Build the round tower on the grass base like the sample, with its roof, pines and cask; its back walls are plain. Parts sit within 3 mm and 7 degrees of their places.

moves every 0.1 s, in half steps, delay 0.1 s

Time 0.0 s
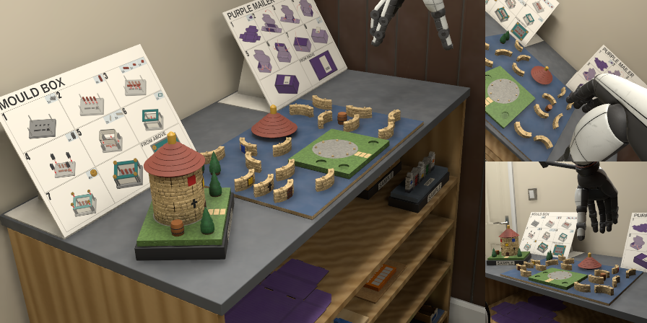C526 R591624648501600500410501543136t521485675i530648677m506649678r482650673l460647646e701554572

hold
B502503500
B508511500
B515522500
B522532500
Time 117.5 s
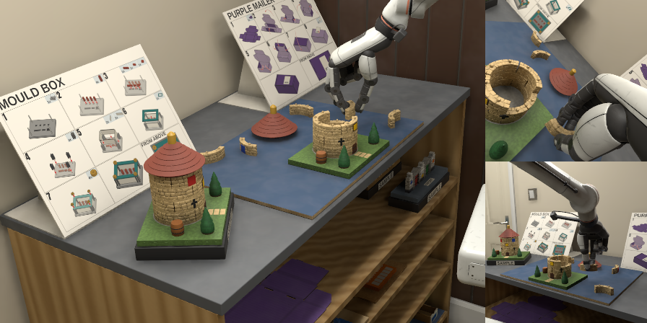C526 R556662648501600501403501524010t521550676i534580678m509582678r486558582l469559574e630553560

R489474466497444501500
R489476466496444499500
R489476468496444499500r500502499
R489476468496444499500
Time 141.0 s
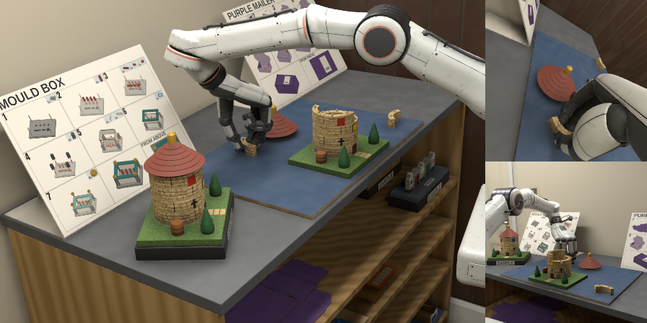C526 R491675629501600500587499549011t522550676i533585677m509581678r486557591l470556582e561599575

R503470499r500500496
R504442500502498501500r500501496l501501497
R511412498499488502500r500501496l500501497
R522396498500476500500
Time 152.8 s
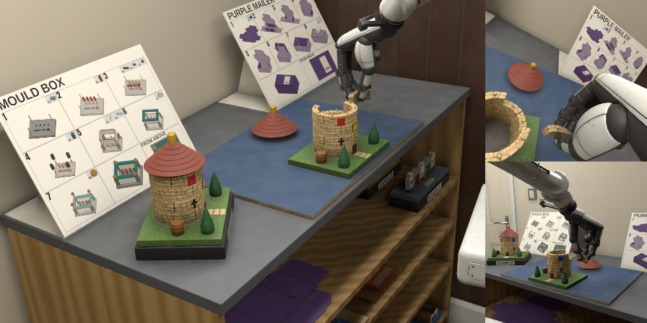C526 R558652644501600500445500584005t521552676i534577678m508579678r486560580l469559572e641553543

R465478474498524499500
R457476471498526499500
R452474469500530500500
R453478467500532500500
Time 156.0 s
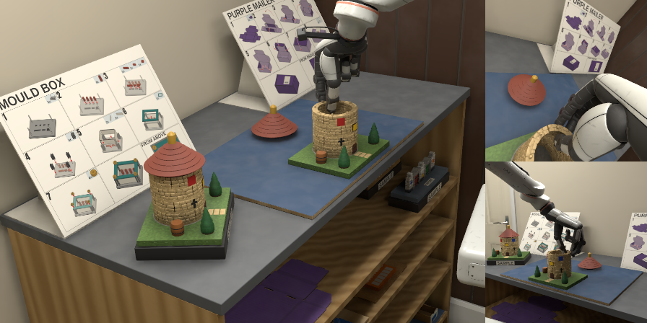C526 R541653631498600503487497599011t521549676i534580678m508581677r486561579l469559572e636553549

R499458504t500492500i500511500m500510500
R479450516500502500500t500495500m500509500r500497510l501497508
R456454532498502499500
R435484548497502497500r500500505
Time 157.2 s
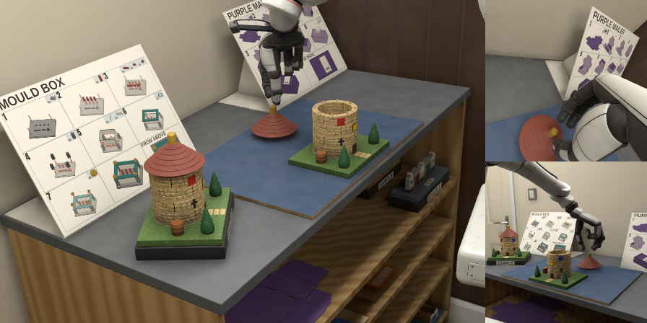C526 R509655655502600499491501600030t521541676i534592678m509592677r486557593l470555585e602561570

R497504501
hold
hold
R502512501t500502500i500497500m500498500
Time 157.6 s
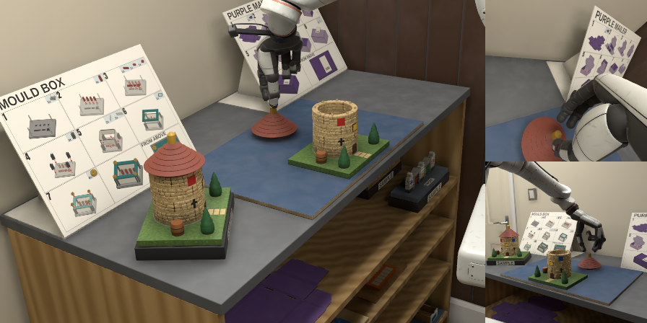C526 R508656655501600500491500600030t521541676i534592678m509592677r486557593l470555585e601562571

R503526499499502502500t500504500i500495500m500496500
R504528500t500504500i500495500
R504520500t500504500i500494500m500496500
R503510499t500504500i500494500m500496500
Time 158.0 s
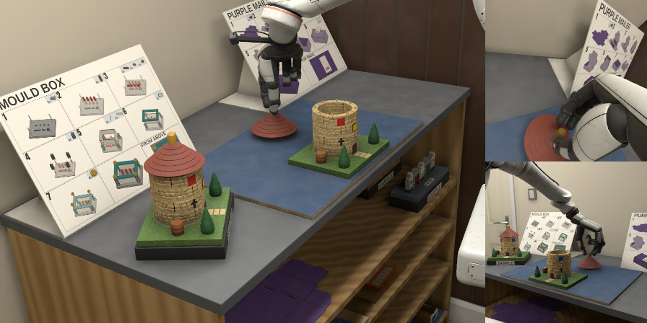C526 R508661655500600500492500600022t521545676i534587678m509589677r486557593l470555585e600563572

Ri500494499m500496500
Rt500504500i500494499m500496500
R502498501t500504500i500495500m500496500
Rt500504500m500496500
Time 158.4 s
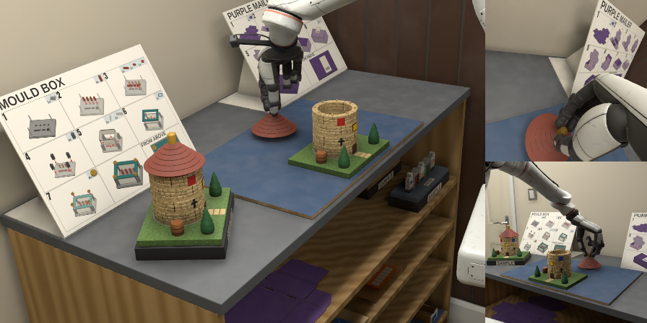C526 R508662655500600500492500600011t521549676i534579678m508584678r486557593l470555585e599563572

Rt500499500i500496500m500496500
Ri499500500m500496500
Rt500504499i499498499m500500499
Rt501511497i499496498m500499498r500501497l501501497
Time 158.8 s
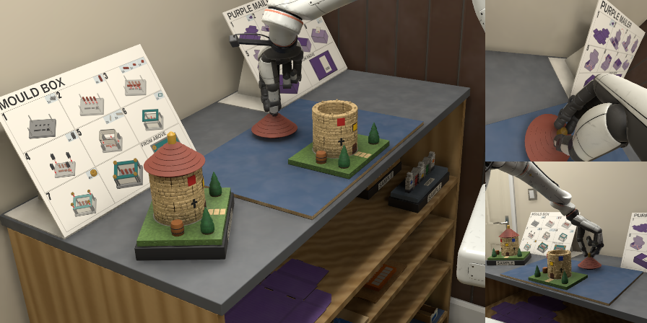C526 R508662655500600500492500600009t521549677i534577678m509580678r486557593l470555585e599563572

R503494499t501516496i499494498m500497498r500500496l501501496
R503474499t501513496m500495498r500500496
R503448497i499494498m500494498r500500496l501501496
R510418491t502512496i498493497m500493497r500500496
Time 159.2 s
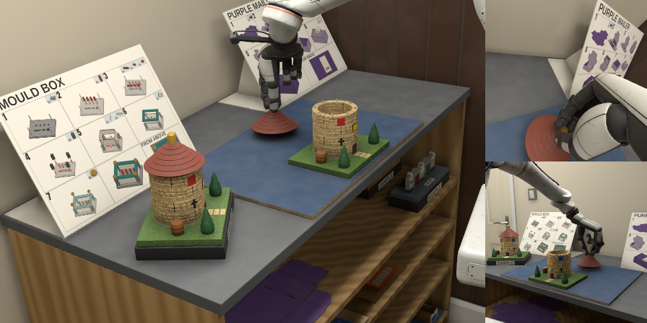C526 R509659655500600500492500600005t521553676i534577678m509581677r486557589l470556581e600563571

R520400482r500500496l501501497
R536398462i498493498m499493497r499501496l500500497
R551414444r499501496l500500497
R564432432r500501496l500501497
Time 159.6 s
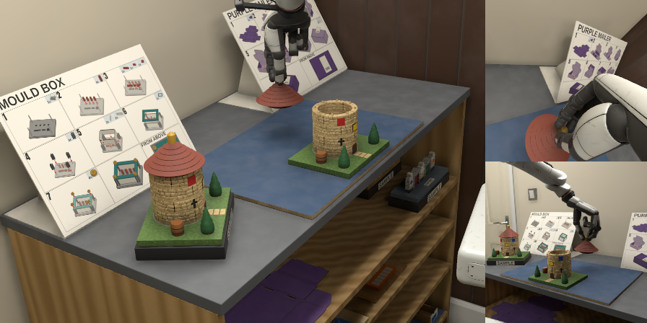C526 R514639649499600500492500600005t521553676i534577678m508581677r486557584l470557576e608558566

R573448427
R579460421499500497500m500493497r500502498l500501497
R578468418
R577478422
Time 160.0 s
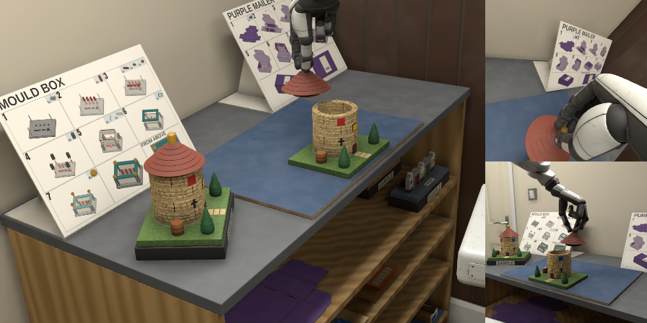C526 R529629633499600501492499600004t521553676i534576678m508581677r486559581l469559573e627553554

R569490430t502513496r499502498l500501499
R549510450
R527524474
R510520491
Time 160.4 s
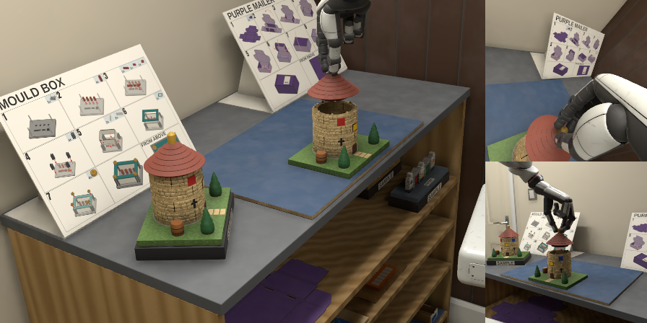C526 R542628620499600501492499600004t521553676i534576678m508581677r486561579l469560572e644553546

hold
R500500500
hold
hold
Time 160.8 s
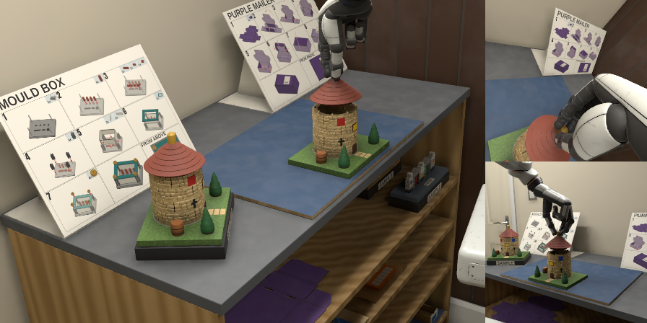C526 R542630620500600500492500600004t521553676i534576678m508581677r486561579l469560572e644553546

hold
R501510498506498502500
R501522496511498506500
R502524494
R501518498
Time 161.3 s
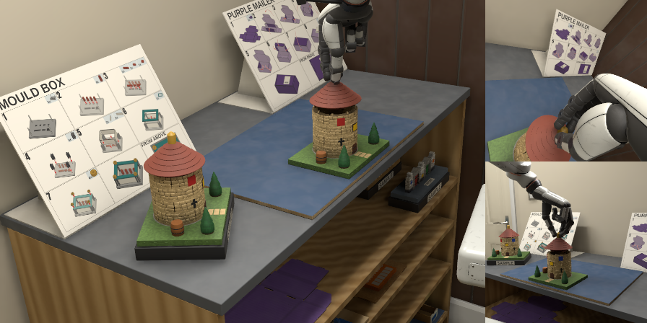C526 R542633619498600504491496600004t521553676i534576678m508581677r486561579l469560572e646553545

R500512500
R502510501
hold
hold
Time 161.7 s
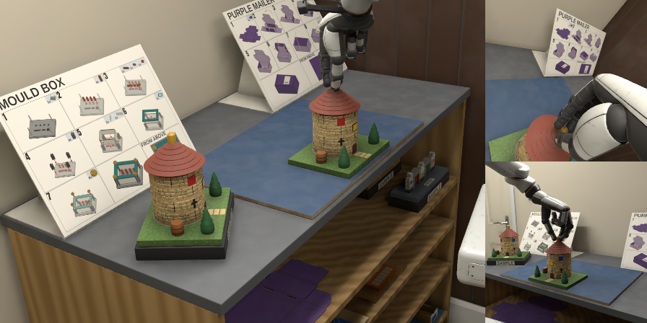C526 R542636619497600505491495600004t521553676i534576678m508581677r486561579l469560572e646553545

R500498500
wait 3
R502500501t501508498i499496498m500496498
R502504501t500501500i500499500m500499500
Rt500499500i500501500m500501500
R502504501t500499500i500502500m500502500
Rt500498500i500502500m500502500
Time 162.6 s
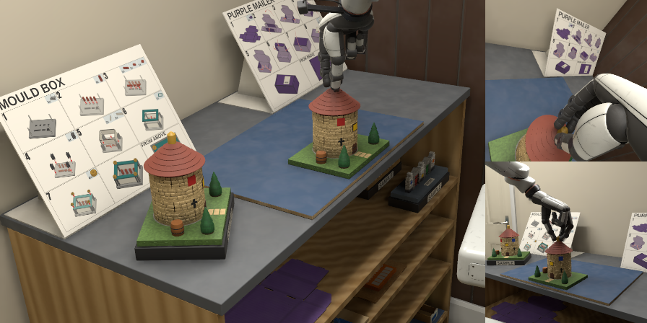C526 R542636619497600505491495600006t521551676i534577678m508581678r486561579l469560572e646553546

R502504501t500498500i500503500m500503500
Rt500492500i501513501m500508500r501498503l500498503
Rt500487500i500517500m500513500r501499505l500498505
Rt501485500i499517499m500515500r501496507l500497508
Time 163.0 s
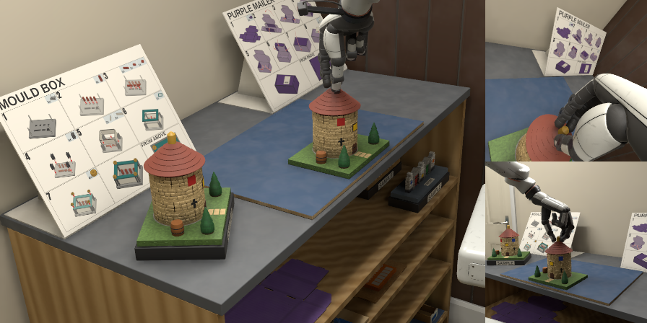C526 R542636619498600505491495600015t521548676i534582678m508585677r486560580l469559572e646553546

Rt501491500i499510499m501509500r500498508l500499505
Rr499500506l501500502
Rt500499500r499500506l501500502
Rr499500503l501500502
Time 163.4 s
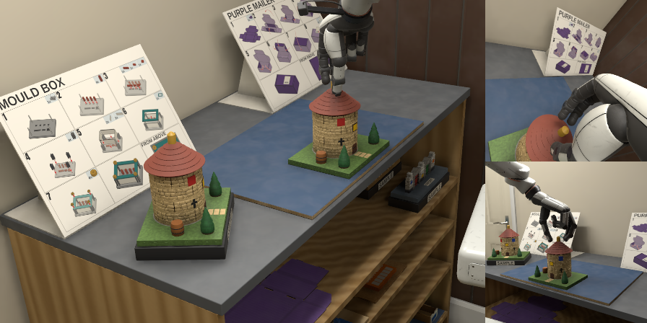C526 R542636619498600505491495600043t522534676i533599678m509599677r486557589l468557579e646553546

Rr500500503l500500502
R502498501r500500502l500500502
R502496501l500500502
R502488501
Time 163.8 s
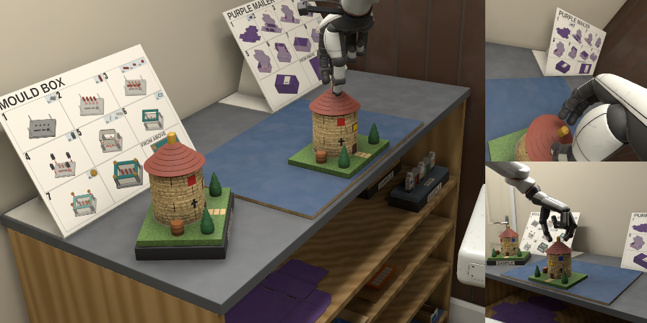C526 R542636619498600505491495600044t521534676i533599678m509599677r486557594l469557582e646553546

R501472498l501499501
R506450496l501499501
R514430490l501499501
R529428481
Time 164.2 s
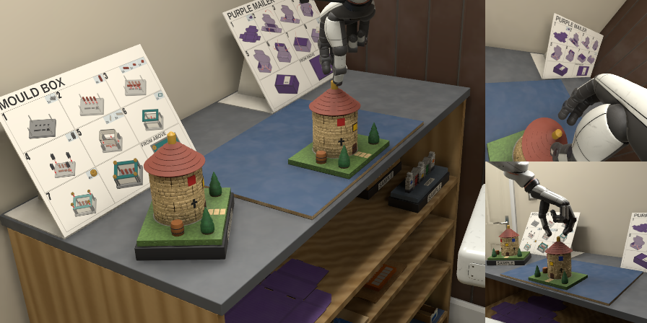C526 R543628619497600505492495600044t521534676i533599678m509599677r486557594l470556584e647554545

R544444469
R549466465
R543484471l500500501
R529496481
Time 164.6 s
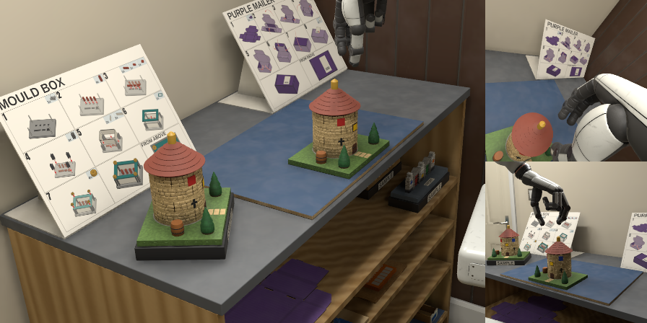C526 R552618612497600505492494599044t521534676i533599678m509599677r486557594l470556584e658556542

R512502492
hold
hold
hold
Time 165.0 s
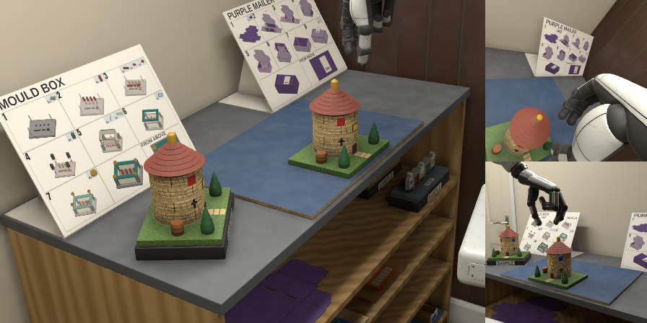C526 R554618611497600505491495600044t521534676i533599678m509599677r486557594l469556585e662557541

hold
hold
hold
hold
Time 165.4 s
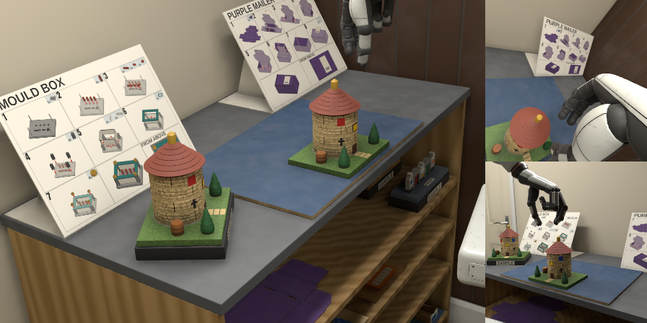C526 R554618611498600505492495600044t521534676i533599678m509599677r486557594l469556585e661557541

hold
hold
hold
hold
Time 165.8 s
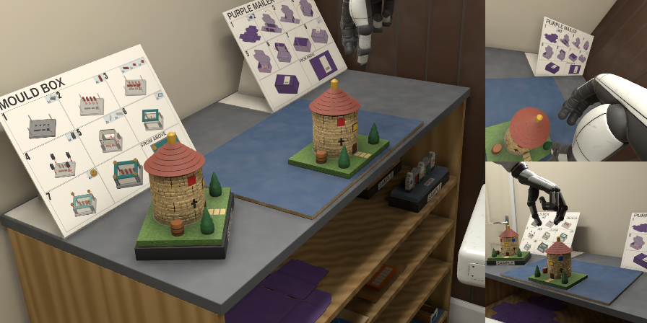C526 R554618611498600505492495600044t521534676i533599678m509599677r486557594l469556585e661557541

done
